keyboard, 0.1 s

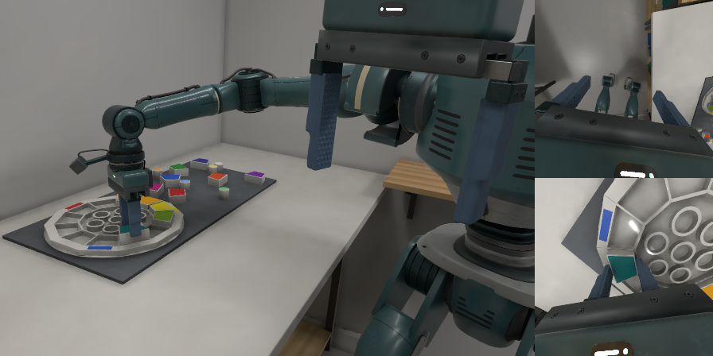R -247 384 767, 6 100 -7, -57 9 82, 41. L 90 88 282, 0 100 0, -68 0 74, 110. Base. Camera 1215, 2 32 95, 100 -7 0

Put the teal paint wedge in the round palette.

R> f7 i1 x10
